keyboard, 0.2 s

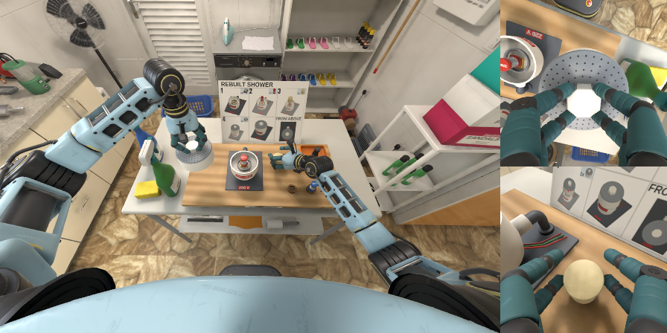R 119 591 454, -46 59 66, 82 0 57, 47, tips 19 -31 131, 19 32 131, -19 32 131, -19 -32 131. L -190 429 373, 0 100 0, -96 0 -30, 21, tips 19 19 130, 19 -19 130, -19 -17 130, -19 17 130. Base. Head 1 56. Camera 703, 0 83 56, 100 0 0

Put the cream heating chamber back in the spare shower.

R> x6 thumb 0 1 -1 index 0 -3 -1 middle 0 -3 -1 ring 0 3 -1 L> x15
